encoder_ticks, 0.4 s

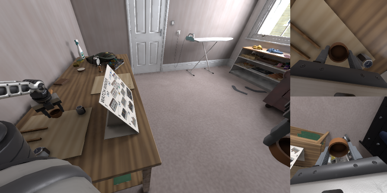R joints 104 48 -79 121 109 -103 96, 343 -165 1100, 0 0 -100, -34 -94 0, 57. L joints 79 101 -109 68 -83 56 -138, 216 724 854, 5 17 -98, 97 -26 0, 56. Torso joints 427. Base. Head 30 38. Camera 115 43 1313, 68 40 -62, 50 -87 0
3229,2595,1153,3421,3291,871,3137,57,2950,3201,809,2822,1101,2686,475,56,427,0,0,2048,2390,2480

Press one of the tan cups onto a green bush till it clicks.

3216,2596,1159,3425,3283,871,3139,47,3016,3315,924,3055,974,2856,558,47,431,0,0,2048,2389,2480
